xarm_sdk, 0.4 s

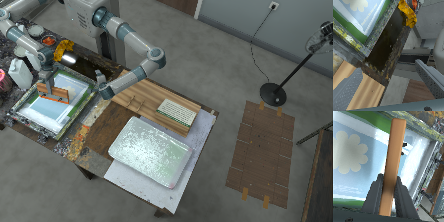R 583 177 162, 33 15 -93, 86 36 36, 22. L 363 401 245, -38 -67 -64, -32 -55 77, 110. Base. Camera 907 1150 1579, -42 -20 -88, -59 80 11
right.set_servo_cartesian([582.9, 176.7, 161.9, 158.8, -0.3, 113.2])
right.set_gripper_position(145)
left.set_servo_cartesian([363.1, 401.1, 244.8, 129.8, -0.2, -30.1])
left.set_gripper_position(731)
base.move(0.0, 0.0, 0.0)

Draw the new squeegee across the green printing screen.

right.set_servo_cartesian([682.4, 191.9, 142.5, 163.4, 0.5, 102.6])
right.set_gripper_position(0)
left.set_servo_cartesian([363.1, 400.8, 244.7, 129.8, 0.0, -30.4])
base.move(0.0, -0.1, 0.0)
